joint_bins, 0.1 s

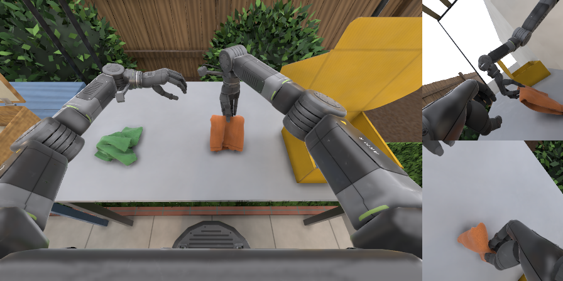R joints 75 4 -71 42 70 -97 27, 529 -63 128, -70 -10 -71, 70 10 -71, 1, tips 15 32 125, 22 48 125, 2 47 125, -13 88 122, -28 95 107. L joints 65 29 -59 45 142 -74 -92, 590 124 201, 6 -67 -74, -7 74 -67, 33, tips 15 -23 124, 21 -71 125, 4 -71 125, -12 -72 121, -28 -74 109. Torso joints 331. Base. Head 0 54. Camera 75 2 632, 57 0 -82, 0 -100 0

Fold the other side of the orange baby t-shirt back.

128 133 129 141 128 126 135 0 128 128 128 128 128 128 128 128 128 128 128 128 128 128 128 128 128 128 128 128 128 128 88 128 128 128 128 128 128 128 128 128 128 128 128 128 128 128 128 128 128 128 128 128
